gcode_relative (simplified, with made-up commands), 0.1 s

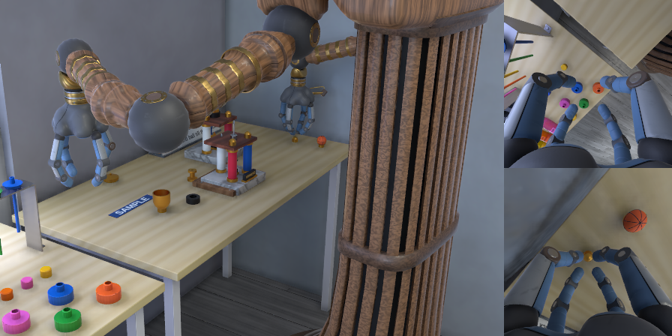R 642 -595 51, 0 0 -100, -15 99 0, 31, tips 0 -25 179, 26 0 179, 0 25 178, -26 0 178. L 446 560 269, 0 0 -100, 0 -100 0, 69, tips 0 45 179, 44 0 179, 0 -44 179, -44 0 179. Base. Camera -778 1442 874, 58 -72 -37, -77 -63 2

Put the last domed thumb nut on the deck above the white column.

T1 G91 G1 X1.0 Y0.9 Z-8.7 A0.0 B0.0 C0.0 S31.0
T2 G91 G1 X0.0 Y0.0 Z0.0 A0.0 B0.0 C0.0 S69.7
